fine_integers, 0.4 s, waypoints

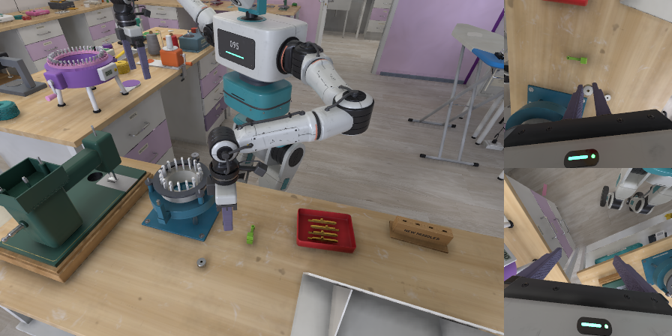R 375 -333 303, 0 0 -100, 0 100 0, 128. L 481 375 106, 0 0 -100, 58 82 0, 22. Base. Camera 744 759 685, -52 -57 -64, -75 66 2
37484,-33260,30270,4,-31409,-10,12800,48067,37495,10617,9501,29911,-15,2225,0,0,0

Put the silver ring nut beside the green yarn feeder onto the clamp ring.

37521,-33250,30290,6,-31414,-11,12800,48557,34221,15375,-2924,31254,44,0,-4,-3,-3
